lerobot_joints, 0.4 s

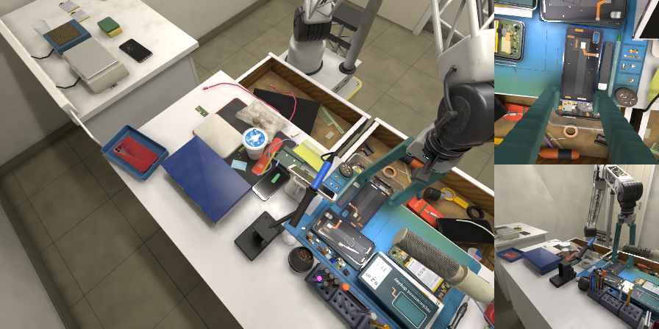R joints -50 28 86 6 71 48, 565 660 29, -13 0 -99, -1 -100 0, 72. Torso joints 140. Camera 1013 578 728, -28 -34 -90, -71 70 -4
{"j1.pos": -49.8, "j2.pos": 28.2, "j3.pos": 86.0, "j4.pos": 6.0, "j5.pos": 70.6, "j6.pos": 48.4, "grip.pos": 38, "t1.pos": 140.0}

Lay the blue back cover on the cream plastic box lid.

{"j1.pos": -49.7, "j2.pos": 27.9, "j3.pos": 85.3, "j4.pos": 6.0, "j5.pos": 71.6, "j6.pos": 48.4, "grip.pos": 33, "t1.pos": 139.9}
